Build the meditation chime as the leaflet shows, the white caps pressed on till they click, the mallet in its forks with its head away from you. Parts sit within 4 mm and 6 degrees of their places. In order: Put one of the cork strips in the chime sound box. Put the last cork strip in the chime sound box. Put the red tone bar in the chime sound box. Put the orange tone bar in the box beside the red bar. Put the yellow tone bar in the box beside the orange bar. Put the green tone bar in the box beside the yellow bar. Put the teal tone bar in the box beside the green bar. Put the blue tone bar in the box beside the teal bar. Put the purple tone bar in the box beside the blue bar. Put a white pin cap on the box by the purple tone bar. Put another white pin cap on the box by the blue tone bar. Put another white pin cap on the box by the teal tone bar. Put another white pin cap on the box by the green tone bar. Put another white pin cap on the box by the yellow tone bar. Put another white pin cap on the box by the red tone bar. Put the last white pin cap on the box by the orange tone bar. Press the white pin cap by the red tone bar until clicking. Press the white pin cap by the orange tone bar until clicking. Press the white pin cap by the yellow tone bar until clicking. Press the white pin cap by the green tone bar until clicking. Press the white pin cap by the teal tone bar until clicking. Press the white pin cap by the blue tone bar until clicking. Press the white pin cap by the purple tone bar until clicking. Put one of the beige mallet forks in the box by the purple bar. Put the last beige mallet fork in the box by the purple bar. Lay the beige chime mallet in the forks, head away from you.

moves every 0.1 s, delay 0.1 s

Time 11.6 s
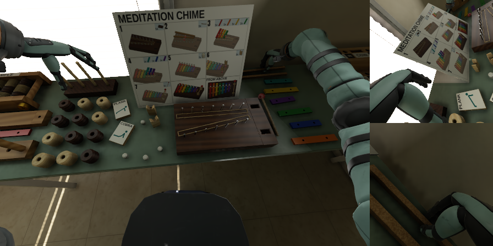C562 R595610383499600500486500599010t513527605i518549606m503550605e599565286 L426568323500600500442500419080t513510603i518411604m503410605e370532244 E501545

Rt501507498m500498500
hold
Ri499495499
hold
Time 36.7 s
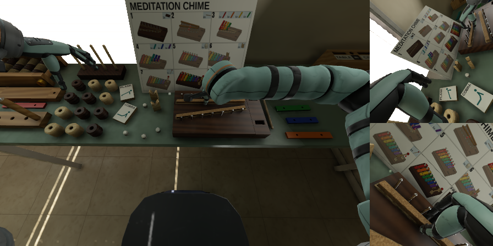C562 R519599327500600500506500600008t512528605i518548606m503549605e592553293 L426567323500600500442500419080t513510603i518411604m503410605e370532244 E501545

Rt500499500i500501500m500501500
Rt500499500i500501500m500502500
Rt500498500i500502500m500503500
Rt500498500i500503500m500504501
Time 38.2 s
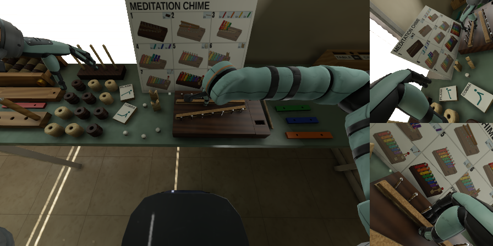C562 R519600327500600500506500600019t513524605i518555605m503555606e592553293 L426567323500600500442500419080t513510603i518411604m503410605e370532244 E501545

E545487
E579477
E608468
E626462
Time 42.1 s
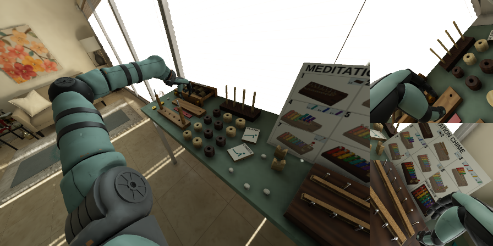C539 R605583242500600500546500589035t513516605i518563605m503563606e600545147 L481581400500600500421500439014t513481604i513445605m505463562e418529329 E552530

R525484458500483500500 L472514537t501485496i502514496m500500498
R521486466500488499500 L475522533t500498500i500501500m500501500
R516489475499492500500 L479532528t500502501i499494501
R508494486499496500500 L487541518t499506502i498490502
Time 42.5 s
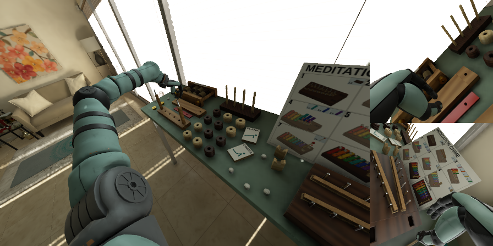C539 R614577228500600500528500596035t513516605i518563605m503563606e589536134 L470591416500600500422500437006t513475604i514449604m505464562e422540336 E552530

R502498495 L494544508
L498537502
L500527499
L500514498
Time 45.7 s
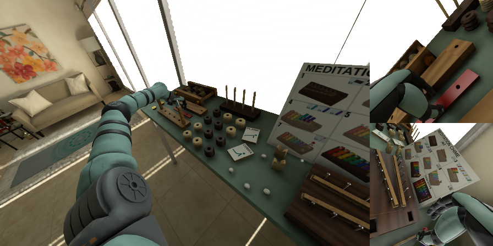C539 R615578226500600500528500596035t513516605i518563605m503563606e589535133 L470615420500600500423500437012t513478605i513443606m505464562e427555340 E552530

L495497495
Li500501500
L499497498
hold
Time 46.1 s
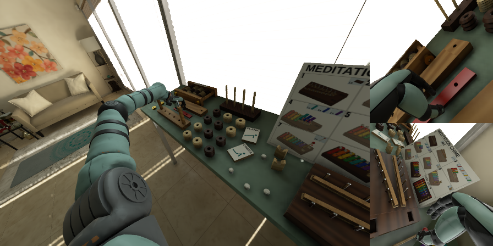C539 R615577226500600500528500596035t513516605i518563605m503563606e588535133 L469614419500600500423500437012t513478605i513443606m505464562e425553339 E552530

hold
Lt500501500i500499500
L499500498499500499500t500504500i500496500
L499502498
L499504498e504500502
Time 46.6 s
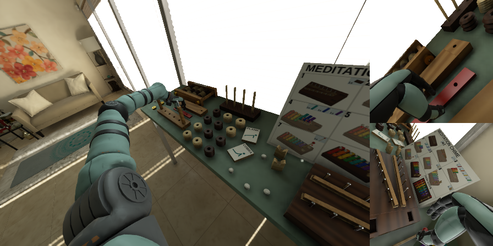C539 R615578226500600500528500596035t513516605i518563605m503563606e588535133 L469615419501600499423500437016t512481605i513441606m505464562e425554339 E552530

L498504498e503501502
L499502499
L499502499
hold
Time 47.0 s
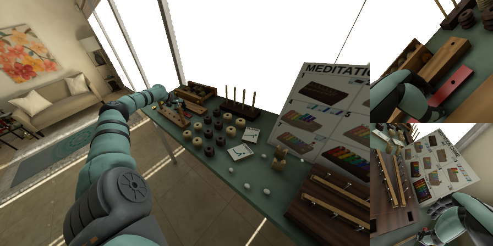C539 R615577226500600500528500596035t513516605i518563605m503563606e588535133 L469617419501600499423500437017t512482605i513440606m505464562e426554340 E552530

hold
Li499500499
hold
Lt500495500i499506500
Li500504500
Lt500495500i500504500
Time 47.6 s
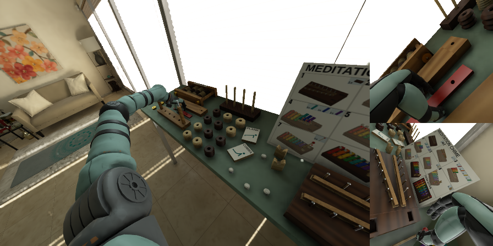C539 R615577226500600500528500596035t513516605i518563605m503563606e588535133 L469617419501600499423500437015t512480605i512441605m505464562e426554340 E552530

Lt500495500i501506500
Lt500496500
Lt500498500i500501500
Lt501497499i501505499
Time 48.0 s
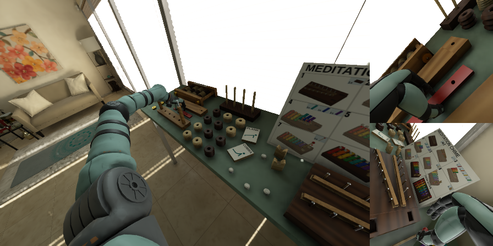C539 R615577226500600500528500596035t513516605i518563605m503563606e588535133 L469617419501600499423500437011t513477605i512442606m505464562e426554340 E552530

Lt501495498i501507498m500500498
Lt500494498i501509498m500500497
hold
Lt500494499m500500497
Lm500500497
hold
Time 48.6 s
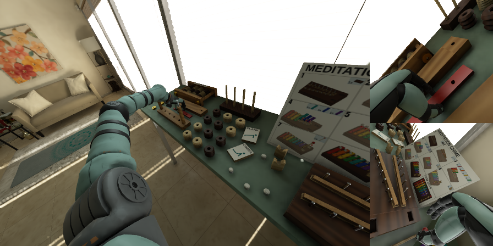C539 R615577226500600500528500596035t513516605i518563605m503563606e588535133 L469617419501600499423500437010t513476604i512444606m505464558e426554340 E552530

E495500
E476501
E445504
E412506
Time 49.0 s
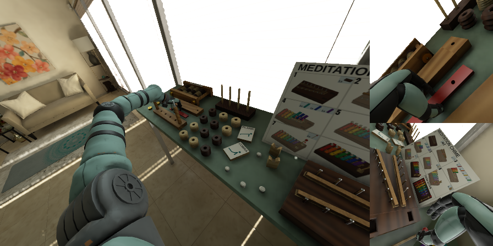C541 R615577237500600500518500598035t513516605i518563605m503563606e597535142 L451616415501600500429500430010t513476604i512444606m505464557e416554332 E547530

Lm500499499 E385508
E372509
E373509
E389508
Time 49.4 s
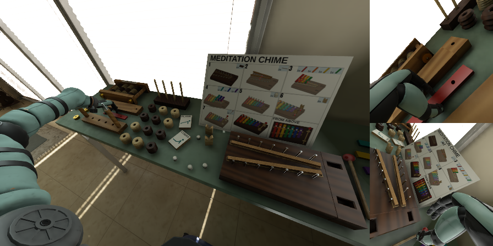C548 R596575293500600500468500595035t513516605i518563605m503563606e628532202 L366614368501600500473500404010t513476604i512444606m505463556e376551278 E517532

E418506
E453504
hold
hold
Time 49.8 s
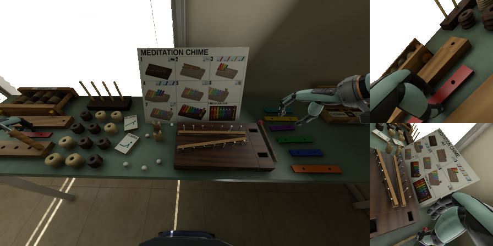C550 R575574317500600500443500582035t513516605i518563605m503563606e630532238 L334613327501600500500500400010t513476604i512444606m505463556e368551243 E500534

hold
hold
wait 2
L500484498
L502467498500501500500
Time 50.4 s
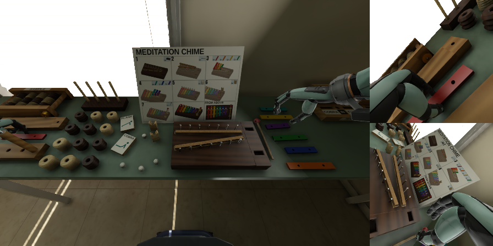C550 R575574317500600500443500582035t513516605i518563605m503563606e630532238 L333613326501600500500500400010t513476605i512444606m505463556e368549242 E500534

L508454498500504500500
L517451497500507500500
L532460497500511500500
R501499499 L545473497500514500500
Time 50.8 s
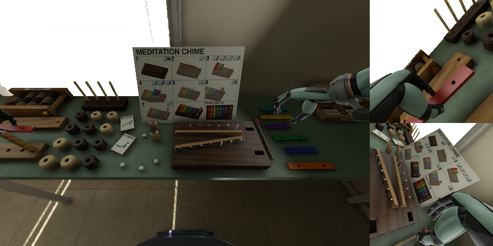C550 R575574317500600500443500582035t513516605i518563605m503563606e631532238 L339594325501600500493500400010t513477605i512444606m505463556e368538237 E500534

L552486496500515500500
L555494495500516500500
L556496496500516499500
L556497496500516499500
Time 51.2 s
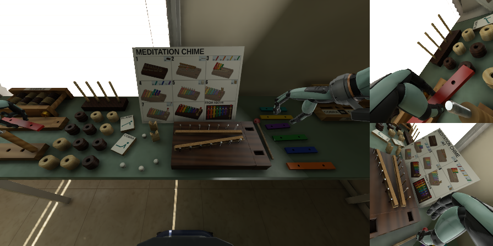C550 R575574317500600500443500582035t513516605i518563605m503563606e630532238 L361589324499600500470500405010t513477605i512444606m505463556e369530233 E500534

L555497496500516499500
L556497496500516499500
L556497496500516499500
L556497496500516499500
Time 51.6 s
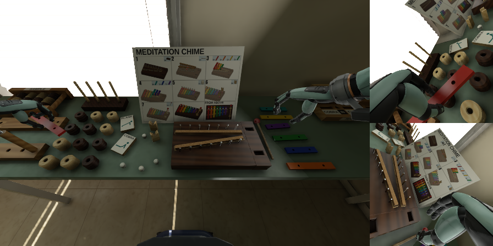C550 R575574317500600500443500582035t513516605i518563605m503563606e630532238 L386589323500600500448500415010t513477605i512444606m505463556e369530233 E500534

L556497496500516499500
L556497496500516499500
L555497496500516499500e499519520
L555497496500516499500
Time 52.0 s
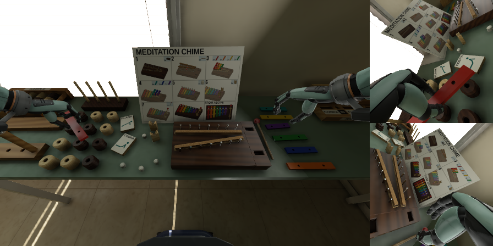C550 R575574317500600500443500582035t513516605i518563605m503563606e630532238 L410588321500600500429500430010t513477605i512444605m505463556e369537239 E500534

L556496496500516499500
L555497496500515499500
L554497496500515499500
L555497496500516499500
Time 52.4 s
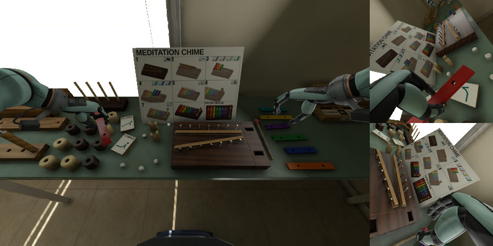C550 R575574317500600500443500582035t513516605i518563605m503563606e630532238 L435588320500600499414500448010t513477605i512444605m505463556e372547253 E500534

L555497496501516500500
L554497495501515500500
L554496495500515499500
L554496496500515499500
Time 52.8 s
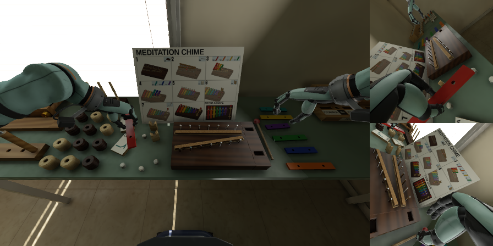C550 R575574317500600500443500582035t513516605i518563605m503563606e630532238 L459587319499600500404499471010t513477605i512444605m505463556e382554271 E500534

L554497496500515499500
L554498496500515499500
L552501496501513500500
L548505496501509500500
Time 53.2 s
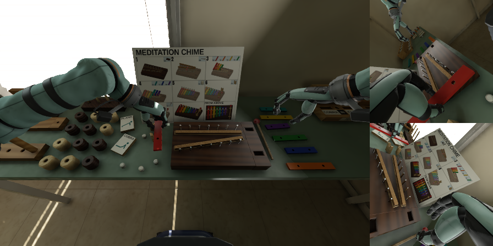C550 R575574317500600500443500582035t513516605i518563605m503563606e630532238 L483587317500600500400500493010t512477605i512444605m505463556e400558286 E500534

L532512497500504499500
L515518498
L504512499501500499500
L499503499
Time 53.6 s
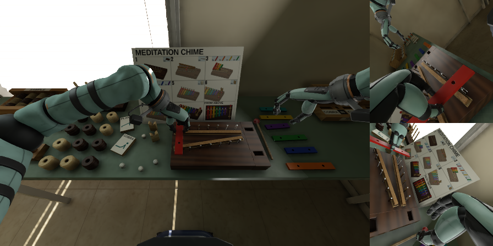C550 R575574317500600500443500582035t513516605i518563605m503563606e630532238 L496593316499600500400499500010t513477605i512444605m505463556e407562290 E500534

hold
hold
hold
hold
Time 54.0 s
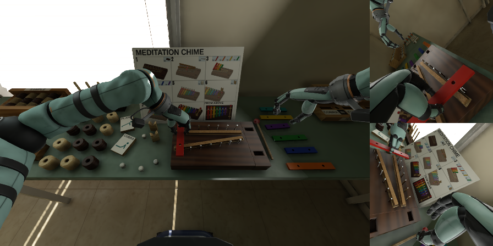C550 R575574317500600500443500582035t513516605i518563605m503563606e630532238 L496594317500600500400500500010t513477605i512444605m505463556e407563290 E500534

L498499499
L497499499
hold
hold
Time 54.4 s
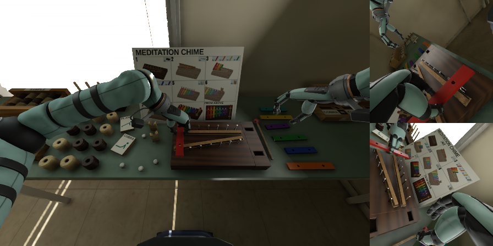C550 R575574317500600500443500582035t513516605i518563605m503563606e630532238 L495594317500600500400500500010t513477605i512444605m505463556e406563290 E500534

hold
L499500499
L499502499
L499503499
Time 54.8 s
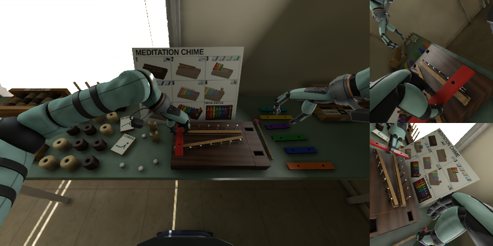C550 R575574317500600500443500582035t513516605i518563605m503563606e630532238 L495594317500600500400500500010t513477605i512444605m505463556e406563290 E500534

L499503498
L499504498
L499504499
L499503499
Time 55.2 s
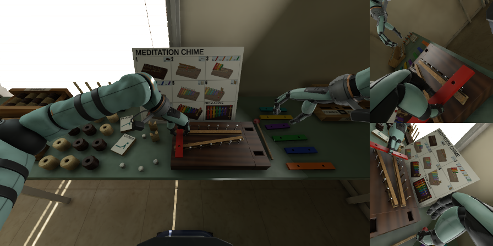C550 R575574317500600500443500582035t513516605i518563605m503563606e630532238 L495597316500600500400500499010t513477605i512444605m505463556e406565289 E500534

L500503499
L500504499
L499504499
L499503499
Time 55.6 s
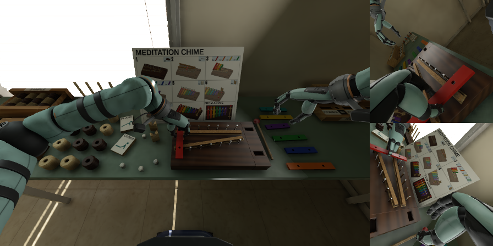C550 R575574317500600500443500582035t513516605i518563605m503563606e630532238 L495599316500600500400500500010t513477605i512444605m505463556e406566289 E500534

L499501499
hold
hold
R499496499 Lt501494499i501506499
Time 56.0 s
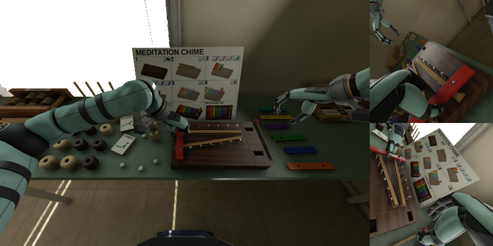C550 R575574317500600500443500582035t513516605i518563605m503563606e630532238 L495600317500600500400500500010t513477605i512444605m505463556e406567289 E500534

R499493499 L499499499t500497500i500503500
R499491498 Lt500501500i500499500
R499490498
R500489499 Lt500502500i500498500
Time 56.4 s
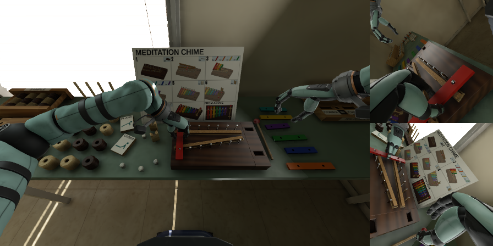C550 R575571317500600500443500582035t513516605i518563605m503563606e630531238 L495600317500600500400500500012t512478605i512443606m505463556e406567289 E500534

R500489499 L500497499t500502500i500498500
R501493497 L500495499t500503500i500497500
R502498495 L499492499
R503504495500502500500 L499489498m500500502
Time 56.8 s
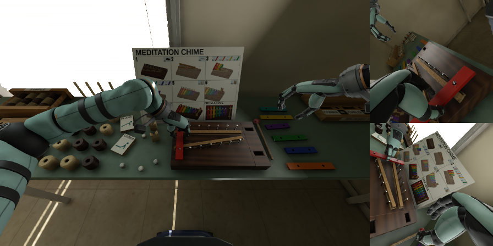C550 R576569316500600500443500582035t513516605i518563605m503563606e630530236 L495599317500600500400500500016t512480605i512440606m505463556e406566289 E500534

R503509495500503500500 L497487498m500500505
R502511495500504500500 L488483499499498500500i500501500
R501512495500505500500 L477481500499494499500m500500502
R502511496500505500500 L465483500500488499500m500500502
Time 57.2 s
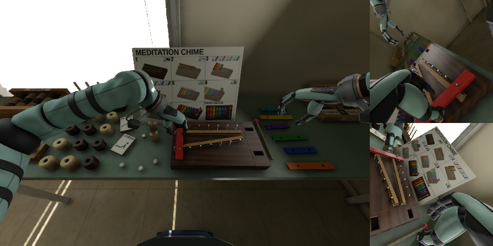C550 R577575315500600500448500586035t513516605i518563605m503563606e630528234 L490592317500600500400500495017t512481605i512440606m505463560e401561287 E500534

R502511496500504500500 L458485500500484500500
R501511496500504500500 L456486500500482501500
R502511496500505499500 L456487500500482501500m500500501
R503510496500505500500 L456487500500482500500m500500501
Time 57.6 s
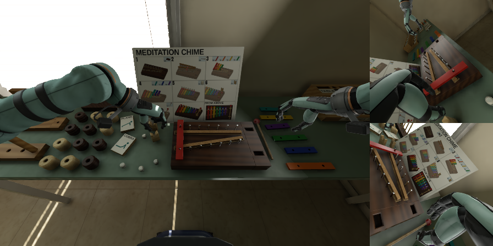C550 R578580314500600500454500589035t513516605i518563605m503563606e630528232 L471586317500600500405500469017t512481605i512440606m505463561e386554276 E500534

R502509496500504500500 L456488500500482500500
R501509496500504500500 L455488500500482500500
R501509497500504500500 L455487500499481500500
R501508497500503500500 L456487499499481501500
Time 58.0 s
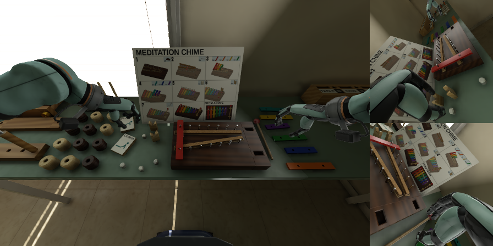C550 R579585313500600500460500592035t513516605i518563605m503563606e630527232 L452581317501600500418501443017t512481605i512440606m505463562e375546259 E500534

R502506497500502500500 L457488500500482501500
R502505498500502500500 L457488500500482501500
R501505498501502499500 L457487500500482500500
R501504498 L463489500500487500500
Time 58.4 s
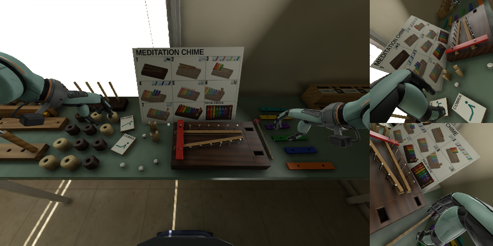C550 R580588312500600500463500593035t513516605i518563605m503563606e630527232 L432576318501600500437500422017t512481605i512440606m505463562e370535244 E500534

R501502498500501500500 L472492499500493501500
L485495499500497501500
R500500499 L495497500
hold
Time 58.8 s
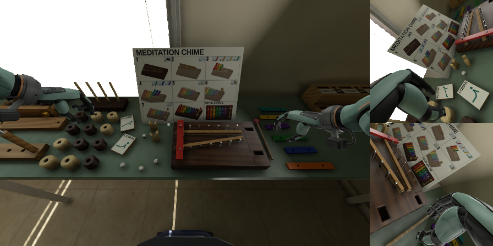C550 R580589312500600500464500593035t513516605i518563605m503563606e630528232 L424574318500600500442500418017t512481605i512440606m505463562e370532238 E500534

hold
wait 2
R500498498 L501499498
hold
R500498499
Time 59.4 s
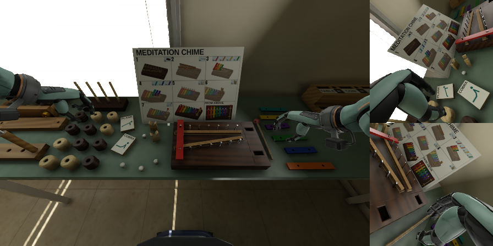C550 R580589312500600500464500593035t513516605i518563605m503563606e630527231 L425574318500600500442500418017t512481605i512440606m505463562e370532238 E500534

hold
hold
B499499500
B494493500
B485482500
